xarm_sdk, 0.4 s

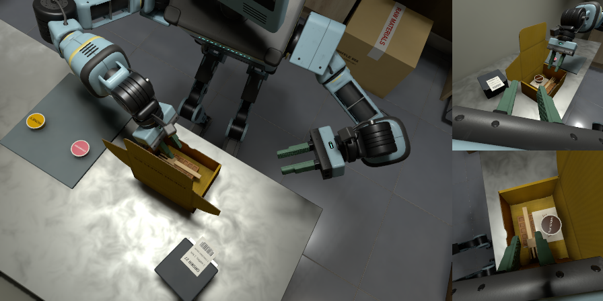R 529 3 931, 7 48 -88, 99 -14 0, 26. L 498 272 1064, 50 -80 -34, -86 -45 -24, 34. Base. Camera 835 169 1752, -41 -4 -91, -38 92 13
right.set_servo_cartesian([528.8, 2.6, 931.3, 180.0, -28.7, 82.0])
right.set_gripper_position(202)
left.set_servo_cartesian([498.2, 272.5, 1063.7, -144.8, -65.8, -95.4])
left.set_gripper_position(263)
base.move(0.0, 0.0, 0.0)

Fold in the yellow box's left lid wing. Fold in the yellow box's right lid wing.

right.set_servo_cartesian([520.7, -69.9, 969.9, 180.1, -27.1, 81.8])
left.set_servo_cartesian([539.9, 247.7, 1054.1, -159.0, -53.8, -92.0])
base.move(-0.1, -0.1, 0.0)
